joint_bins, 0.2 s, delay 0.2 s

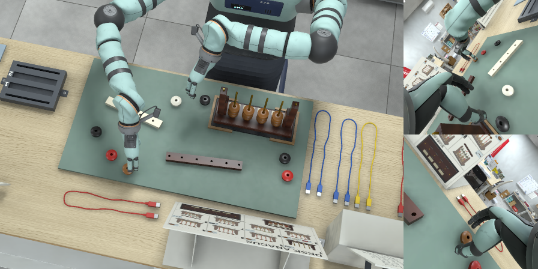R joints 102 65 -78 74 101 -66 46, 715 -266 915, -1 1 -100, 99 14 -1, 49, tips 13 8 105, 17 70 106, 4 71 106. L joints 131 29 -79 97 107 -94 110, 479 -126 998, 0 1 -100, -95 32 1, 50, tips 13 -8 104, 17 -70 106, 3 -70 105. Torso joints 131. Base. Camera 1327 0 2583, -40 -5 -92, -18 98 3

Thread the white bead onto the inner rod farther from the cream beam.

127 127 128 125 128 129 125 157 128 128 128 128 128 128 128 128 128 117 109 123 115 110 138 126 157 128 128 128 128 128 128 128 128 128 128 128 128 128
